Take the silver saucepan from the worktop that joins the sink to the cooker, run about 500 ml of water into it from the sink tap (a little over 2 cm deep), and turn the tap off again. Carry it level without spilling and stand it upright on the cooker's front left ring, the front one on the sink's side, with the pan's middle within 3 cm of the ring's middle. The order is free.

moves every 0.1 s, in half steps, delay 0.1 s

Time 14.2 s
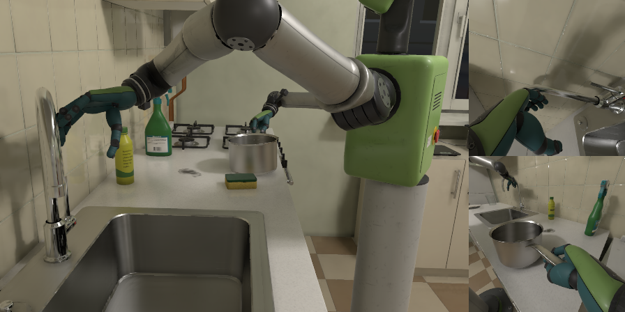C516 R531589641515579440408489462000t526578596i524585626m506540564r490538558l479538555e612549633 L431549437490577437594529520075t515499624i521407625m504409625r488407621l472406607e504491404

L547494484512496504500
L556488466519492506500t500501500m500499500e542574424
R499496498 L550490462521492505500e544586425
L538492471519494506500e540556448
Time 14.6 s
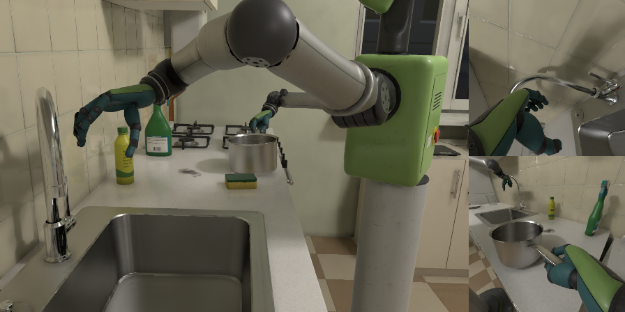C516 R531589641516579440408489461000t526578596i524585626m506540564r490538558l479538555e612550633 L442548434489582443592530525073t515497624i521409625m504409625r487409621l472407608e511500393

L529492476517494504500e543508467
L531490473517494504500e553470476
L539488462522492507500e580442474
L551486448529490508500e611434471
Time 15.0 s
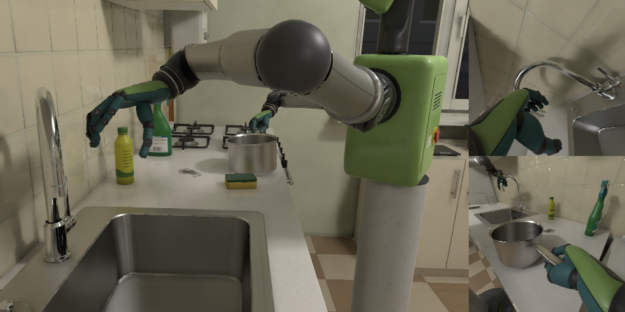C516 R531589640515579440408489462000t526578596i524585626m506540564r490538558l479538555e611550633 L449547428488588455590529533073t515497624i521409625m504409625r487409621l472408608e521504384

L547484437535488508500e624458466
L528486432538486509500e615486469
L503488428536486510500
L487488426534488511500
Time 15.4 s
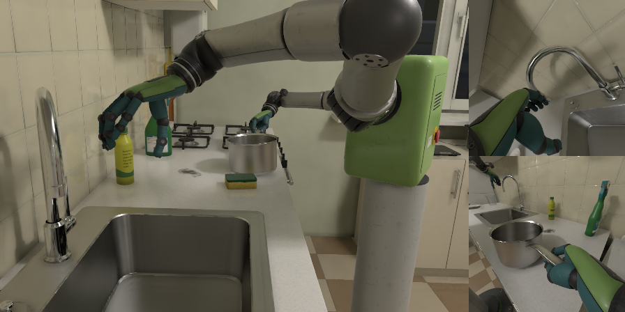C516 R531589640515579440408489462000t526578596i524585626m506540564r490538558l479538555e611550633 L458544418485595473586526545073t515497624i521409625m504409625r487409621l472408608e545495377

L479488422534488511500
L476490421534488511500
L477490423534488511500
L480490426534488511500
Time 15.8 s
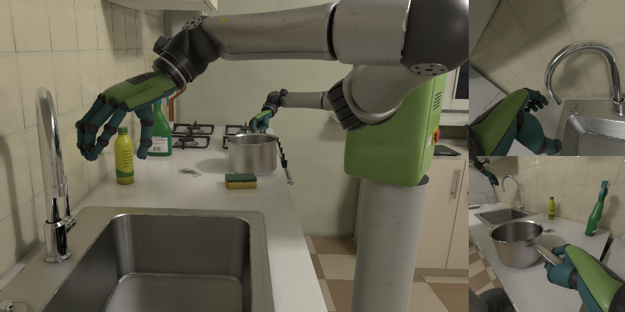C516 R531589640516579440408489462000t526578596i524585626m506540564r490538558l479538555e611550633 L454542403479598497579518559073t515497624i521409625m504409625r487409621l472408608e560497374

L484492440527490509500
L488496457519494506500
L493498477510496505500
hold
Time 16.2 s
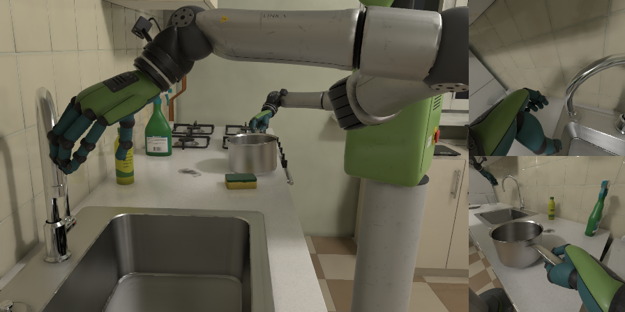C516 R531589640516579440408489462000t526578596i524585626m506540564r490538558l479538555e611550633 L450540390472594517573509568073t515497624i521409625m504409625r487409621l472408608e564502372

hold
L500500500
hold
L491504499
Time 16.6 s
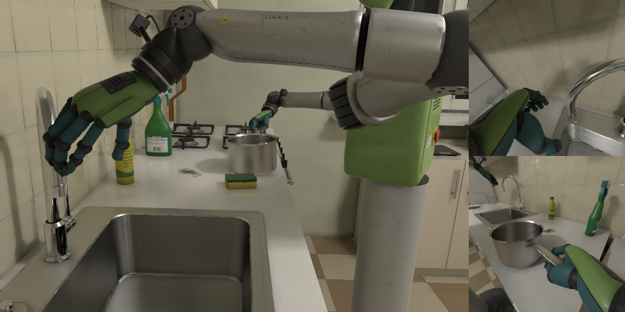C516 R531589640516579440408489462000t526578596i524585626m506540564r490538558l479538555e611550633 L449540388470593520572508569073t515497624i521409625m504409625r487409621l472408608e565502372

L475512501503498501500
L461518504
L450520508503496503500
L451518517
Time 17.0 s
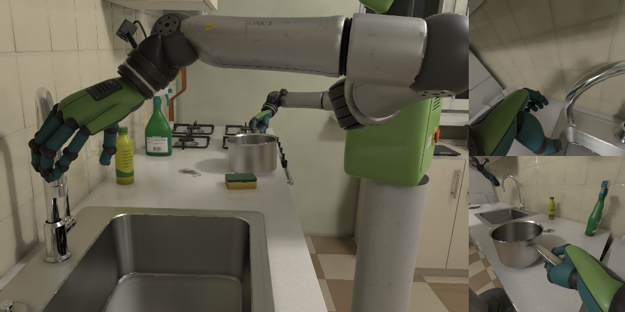C516 R531589640516579440408489461000t526578596i524585626m506540564r490538558l479538555e611550633 L445542388470593521571508570073t515497624i521409625m504409625r487409621l472408608e560503372

L457512527
L467506532
L472504528
L481502518
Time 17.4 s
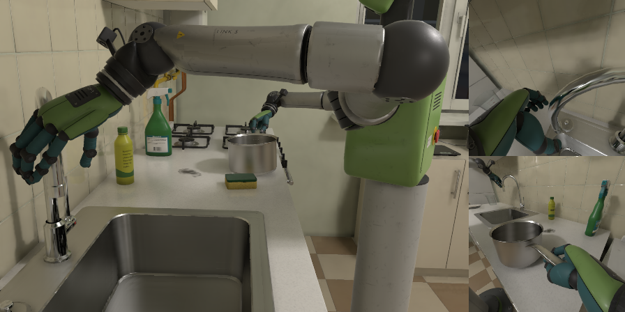C516 R531589640516579440408489461000t526578596i524585626m506540564r490538558l479538555e611550633 L435545394469593521570508571073t515497624i521409625m504409625r487409621l472408608e550505373

L491502510
L499500503
hold
Lt500499500i500501500m500501500r500501500
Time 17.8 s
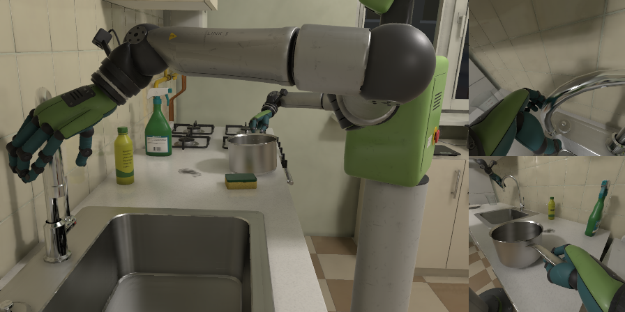C516 R530589640516579440408489461000t526578596i524585626m506540564r490538558l479538555e611550633 L433546396468593521570508571073t515497624i521409625m504409625r487409621l472408608e546506373

Lt500494500i500505500m500505500r500505500l500505501
Li500505500r500505500
Lt500495500i500505500m500505500r500505500l500505501
Lt500495500i500505500m500505500r500505500l500505500
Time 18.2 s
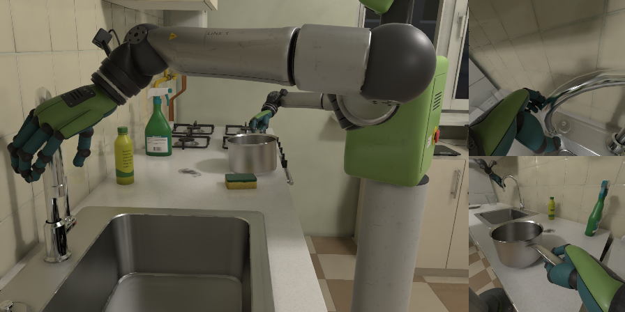C516 R530589640516579440408489461000t526578596i524585626m506540564r490538558l479538555e611550633 L433546396468593521570508571064t515493624i521413625m504413625r487413621l472412609e546506373

Lt500495500i500505500m500505500r500505500l500505500
Lt500496500i500505500m500505500r500505500l500504500
Lt500496500i500505500m500505500r500505500l500504500
Lt500496500i500505500m500505500r500505500l500505500
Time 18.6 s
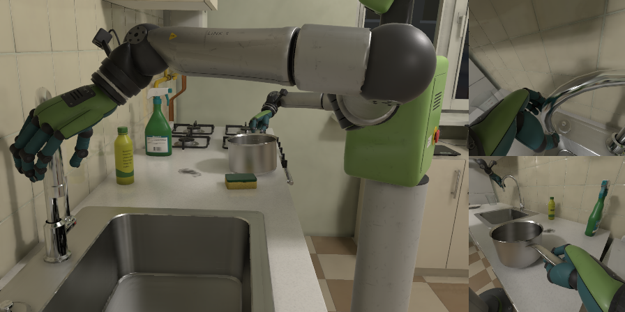C516 R531589640516579440408489461000t526578596i524585626m506540564r490538558l479538555e611550633 L433546396468593521570508571052t515487624i521420625m504420625r487420621l472418609e546506373

Lt500496500i500505500m500505500r500505500l500504500
Lt500496500i500505500m500505500r500505500l500504500
Lt500496500i500505500m500505500r500505500l500505500
Lt500496500i500505500m500505500r500505500
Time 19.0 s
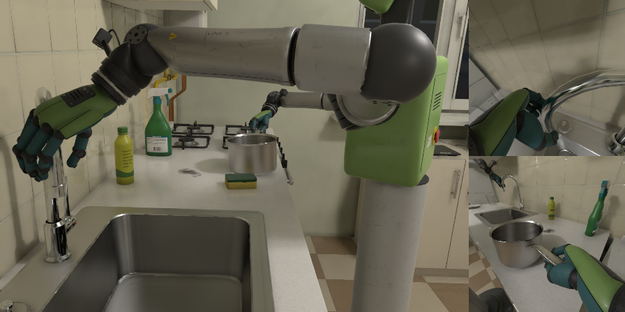C516 R530589640516579440408489461000t526578596i524585626m506540564r490538558l479538555e611550633 L433546396468593521570508571041t515482624i521426625m504426625r487426621l472424609e546506373

Lt500496500i500505500m500505500r500505500l500505500
Lt499496500i500505500m500505500r500505500l500505500
Lt499496500i500505500m500505500r500505500l500505500
Lt500496500i500505500m500505500r500505500l500505500
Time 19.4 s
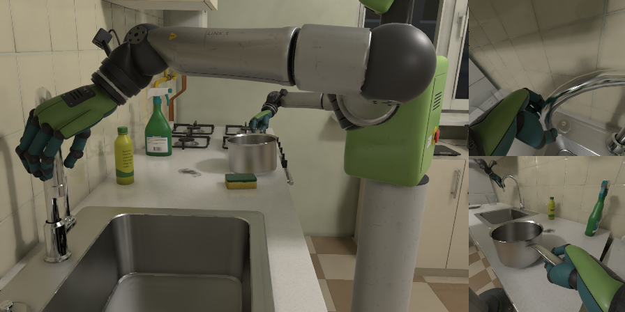C516 R530589640516579440408489461000t526578596i524585626m506540564r490538558l479538555e611550633 L433546396468593521570508571031t515478624i521432625m504432625r488432621l472430609e546506373

Lt500495500i500505500m500505500r500505500l500505500
Lt500495500i500505500m500505500r500505500l500505500
Lt500495500i500505500m500505500r500505500l500505500
Lt500499500i500505500m500501500r500505500l500506500
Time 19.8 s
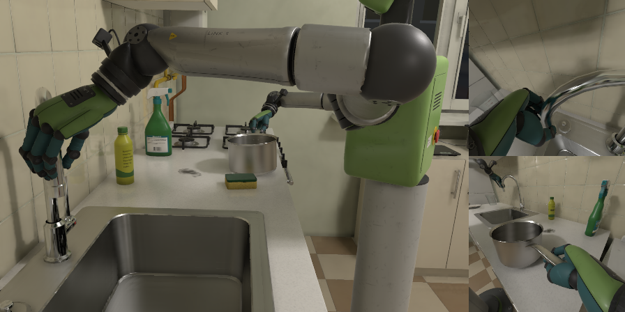C516 R530589640516579440408489461000t526578596i524585626m506540564r490538558l479538555e611550633 L433546396468593521570508571019t515472625i521439625m504438626r488439621l472437609e546506373

Lr500505500l500506500
Lt501488497i500505498m500504498r500504500
Lt502478493i500509496m500507497
Lt502478493
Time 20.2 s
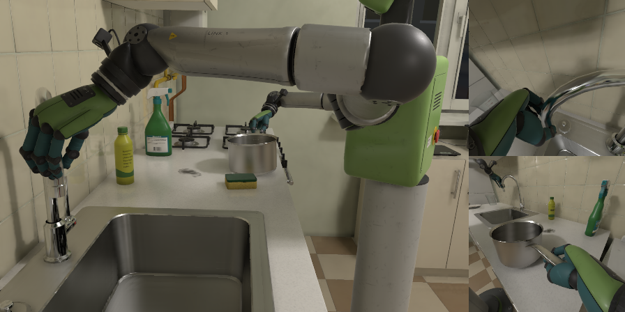C516 R530589640516579440408489461000t526578596i524585626m506540564r490538558l479538555e611550633 L433546396468593521570508571017t515472625i521441626m504439625r487444622l472443609e546506373

Li499510497m501507498r500501500
hold
hold
Li499510496m500508497
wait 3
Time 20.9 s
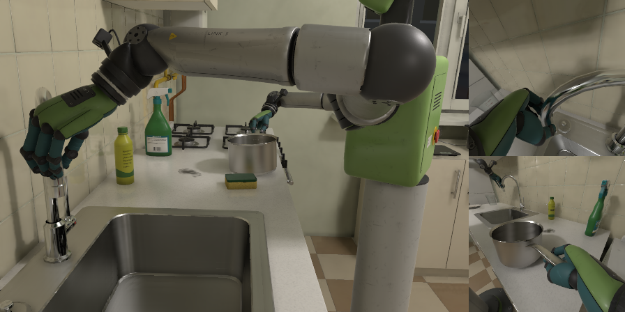C516 R530589640516579440408489461000t526578596i524585626m506540564r490538558l479538555e611550633 L433546396468593521570508571014t515470624i521442625m504439626r488446622l472444609e546506373

Lt502479493
Lt502476492i499512496m501509497
Lt502474490i499513495m501509496
Lt502473489i499514494m501510495
hold
Lm500510496
hold
L506498500
L515500505502498499500
L526500512503498497500
L538498520504498494500
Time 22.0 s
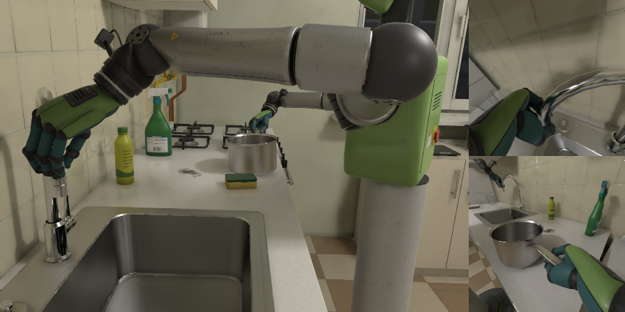C516 R530589640516579440408489461000t526578596i524585626m506540564r490538558l479538555e611550633 L434546397468593521570508571014t515469624i520442625m503439625r488446622l472444609e547506373

L542498527504498494500
L544498530504498494500
L545498534506498493500
L544498537506498493500
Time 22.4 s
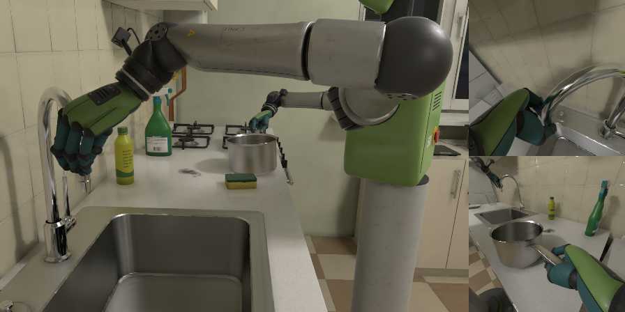C516 R530589640516579440408489461000t526578596i524585626m506540564r490538558l479538555e611550633 L441546402471593523569504572013t517469624i520442625m503440625r488446622l472444609e551504373

L541498540506498493500t497473490
L537498541506498493500
L536498544506498493500e497504499
L535496547505498492500t493474489
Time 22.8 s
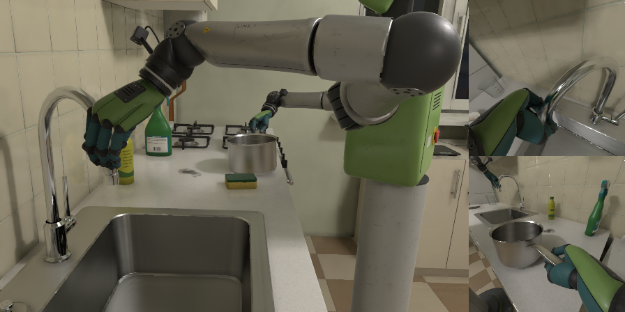C516 R530589640516579440408489462000t526578596i524585626m506540564r490538558l479538555e611550633 L449546411475593526568498574012t520468624i520442625m503440625r488446622l472444609e553503373

L531496548506498493500
L529496549506498493500
L528496551508498493500t490476489i500515494
L524498551508500493500
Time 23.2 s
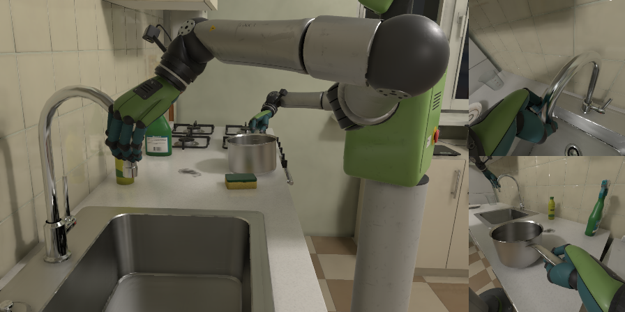C516 R530589640516579440408489461000t526578596i524585626m506540564r490538558l479538555e611550633 L455546422478593528565493575012t521467624i520441625m503439625r488446622l472444609e549504373

L520498552508500493500t489477490m502511496
L518498553506500493500
L515498546506500493500t488478491m502513495
L513498534
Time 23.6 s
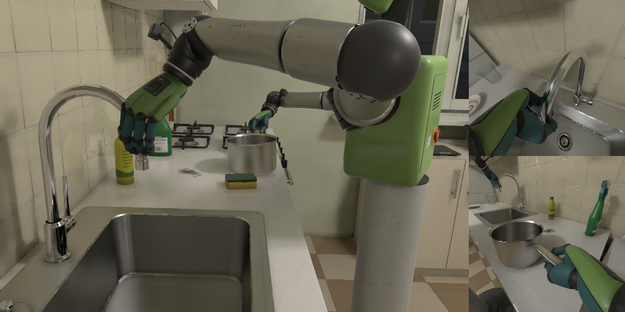C516 R530589640516579440408489461000t526578596i524585626m506540564r490538558l479538555e611550633 L457546432481593532564487576012t521466624i522441625m504437626r488446622l472444609e541506374

L512498521t486478491
L511498511503502497500
hold
L512500504
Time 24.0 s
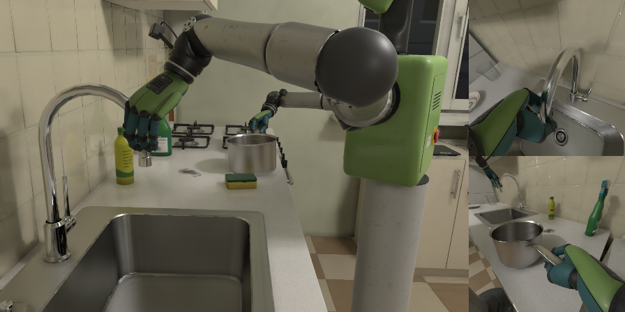C516 R530589640516579440408489461000t526578596i524585626m506540564r490538558l479538555e611550633 L457546437483593533563485576012t521466624i522440625m504436626r488446622l472444609e537507375

L512500504502502499500t490480491i498515495m501514495
Lt494491497i499507498m500508498
L511500502t500501500i500501500m500501500
Lt500501500i500500499m500500499r500499500l500499500
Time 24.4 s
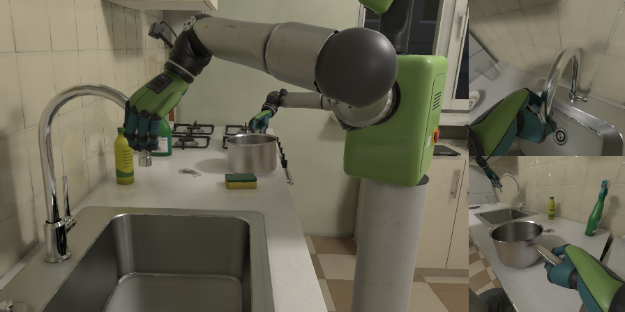C516 R530589640516579440408489462000t526578596i524585626m506540564r490538558l479538555e611550633 L458545438483593533563484576014t520466624i522439626m504435627r488446622l472444609e537507375

Lt500501500i500500499m500499499r500498500l500498500
Lt500502500i499501499m500499499r500497500l500497500
Lt500503500i499500499m500498500r500496500l500496500
Lt498509500i499494499m500493499r500488500l499488500
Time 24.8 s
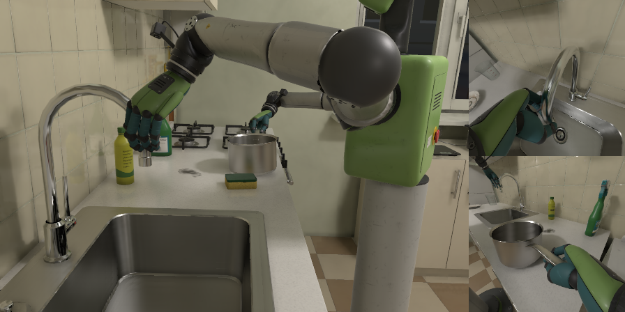C516 R530589640516579440408489461000t526578596i524585626m506540564r490538558l479538555e611550633 L458545438483593534563484576020t520468624i523435626m504432626r488443621l472441609e538507375

Lt497514500i499488499m500488499r500483500l500486500
Lt497517500i499481498m500485499r500480500l500481500
Lt497515500i499485499m500489500l500483500
Lt498509500i499493500m500495500r500489500l501489500
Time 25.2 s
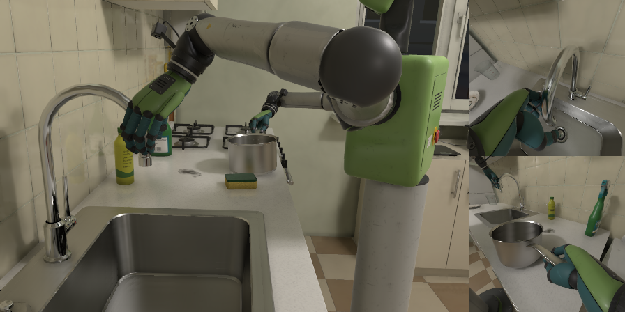C516 R531589640516579440408489461000t526578596i524585626m506540564r490538558l479538555e611550633 L459545438484593534563483576051t517484624i522418625m504418625r487423622l472422610e538507375

Li500500501m500499500l501494499
hold
Ll500499500
hold
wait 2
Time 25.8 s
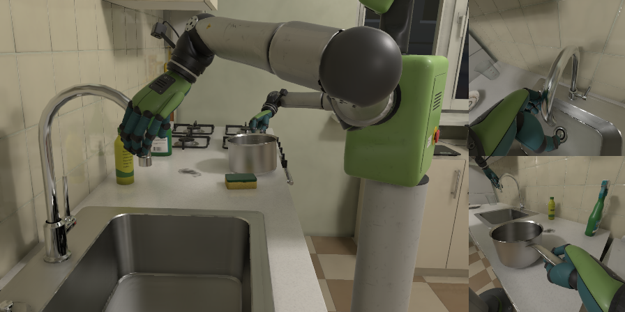C516 R531589640516579440408489461000t526578596i524585626m506540564r490538558l479538555e611550633 L459545438484593534563483576060t515491624i521416625m504415625r487415622l473413609e538507375

hold
L500500500
hold
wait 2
L509500495
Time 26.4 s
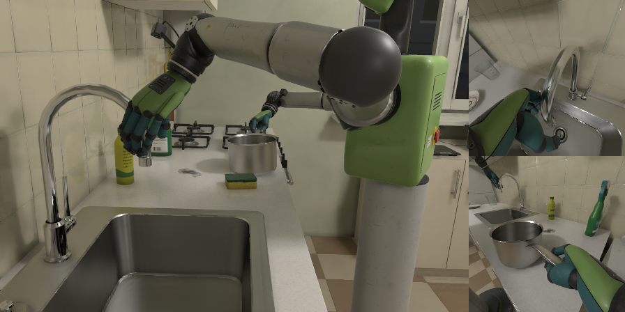C516 R531589640516579440408489461000t526578596i524585626m506540564r490538558l479538555e611550633 L459545438484593534563483576060t515491624i521416625m504415625r487415622l473413609e538507375

L520498486
L535496478
L546496476497502499500
L560492484491506499500
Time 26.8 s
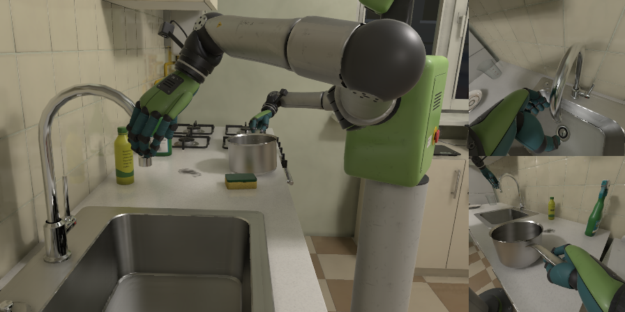C516 R530589640516579440408489462000t526578596i524585626m506540564r490538558l479538555e611550633 L463545435484593534563484576060t515491624i521416625m504415625r487415622l473413609e544505374

L573490496485510499500e554490495
L568490521478514498500
L547490551471518498500
L526492567469520497500e408486522
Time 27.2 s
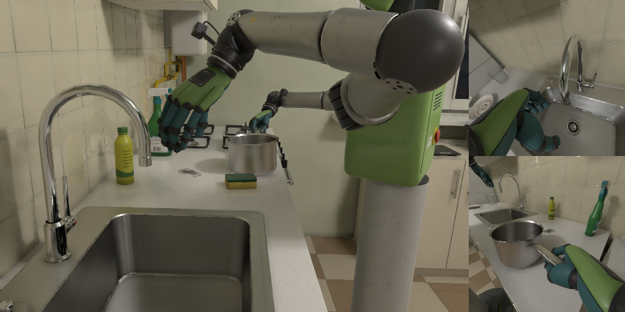C516 R531589640515579440408489462000t526578596i524585626m506540564r490538558l479538555e611550633 L478543436486596522569493572060t515491624i521416625m504415625r487415622l473413609e553502373

L516494571471520498500e391482535
L506496562476516498500e393494541
L495500549480514497500e406496540
L484502538482512498500e441470542
